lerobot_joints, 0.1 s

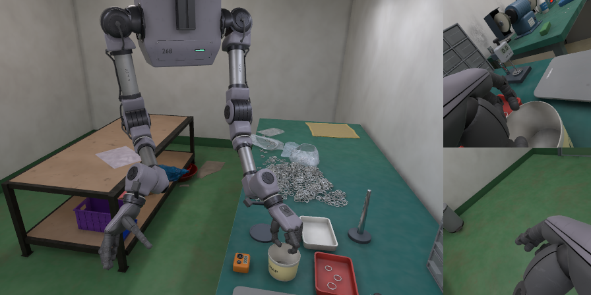R joints -3 -5 74 -47 -43 143, 498 -298 148, 74 16 -66, -7 -95 -32, 96, tips 15 -12 123, 26 105 124, 5 106 125, -16 106 122, -40 102 103. L joints 17 -7 34 -88 -13 96, 581 157 83, 24 -3 -97, -94 -25 -23, 21, tips 15 -21 108, 23 -72 109, 5 -44 74, -11 -40 66, -27 -38 59. Torso joints 656. Base. Camera 1184 -312 723, -85 36 -38, 38 92 1
{"right_j1.pos": -2.7, "right_j2.pos": -5.4, "right_j3.pos": 74.4, "right_j4.pos": -47.4, "right_j5.pos": -43.1, "right_j6.pos": 142.7, "right_grip.pos": 100, "right_thumb_x.pos": 15.0, "right_thumb_y.pos": -12.1, "right_thumb_z.pos": 123.1, "right_index_x.pos": 25.9, "right_index_y.pos": 105.4, "right_index_z.pos": 124.4, "right_middle_x.pos": 5.0, "right_middle_y.pos": 106.3, "right_middle_z.pos": 125.3, "right_ring_x.pos": -16.1, "right_ring_y.pos": 106.2, "right_ring_z.pos": 121.7, "right_little_x.pos": -39.7, "right_little_y.pos": 102.0, "right_little_z.pos": 103.2, "left_j1.pos": 17.3, "left_j2.pos": -7.3, "left_j3.pos": 34.1, "left_j4.pos": -87.6, "left_j5.pos": -13.3, "left_j6.pos": 95.9, "left_grip.pos": 22, "left_thumb_x.pos": 15.4, "left_thumb_y.pos": -21.3, "left_thumb_z.pos": 108.1, "left_index_x.pos": 23.2, "left_index_y.pos": -71.8, "left_index_z.pos": 109.3, "left_middle_x.pos": 5.0, "left_middle_y.pos": -43.6, "left_middle_z.pos": 73.9, "left_ring_x.pos": -11.3, "left_ring_y.pos": -40.4, "left_ring_z.pos": 66.2, "left_little_x.pos": -27.0, "left_little_y.pos": -37.6, "left_little_z.pos": 59.1, "t1.pos": 656.4, "forward.pos": 0.0, "left.pos": 0.0, "turn_left.pos": 0.0}

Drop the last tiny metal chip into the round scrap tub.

{"right_j1.pos": -2.8, "right_j2.pos": -5.4, "right_j3.pos": 74.4, "right_j4.pos": -47.4, "right_j5.pos": -43.1, "right_j6.pos": 142.7, "right_grip.pos": 100, "right_thumb_x.pos": 15.0, "right_thumb_y.pos": -12.0, "right_thumb_z.pos": 123.1, "right_index_x.pos": 25.9, "right_index_y.pos": 105.4, "right_index_z.pos": 124.4, "right_middle_x.pos": 5.0, "right_middle_y.pos": 106.3, "right_middle_z.pos": 125.3, "right_ring_x.pos": -16.1, "right_ring_y.pos": 106.2, "right_ring_z.pos": 121.8, "right_little_x.pos": -39.7, "right_little_y.pos": 102.0, "right_little_z.pos": 103.2, "left_j1.pos": 16.1, "left_j2.pos": -7.2, "left_j3.pos": 36.0, "left_j4.pos": -88.0, "left_j5.pos": -13.4, "left_j6.pos": 97.2, "left_grip.pos": 18, "left_thumb_x.pos": 15.4, "left_thumb_y.pos": -25.3, "left_thumb_z.pos": 108.1, "left_index_x.pos": 23.2, "left_index_y.pos": -68.8, "left_index_z.pos": 109.3, "left_middle_x.pos": 5.0, "left_middle_y.pos": -43.6, "left_middle_z.pos": 73.7, "left_ring_x.pos": -11.5, "left_ring_y.pos": -40.4, "left_ring_z.pos": 65.6, "left_little_x.pos": -27.4, "left_little_y.pos": -37.9, "left_little_z.pos": 58.7, "t1.pos": 656.4, "forward.pos": 0.0, "left.pos": 0.0, "turn_left.pos": 0.0}
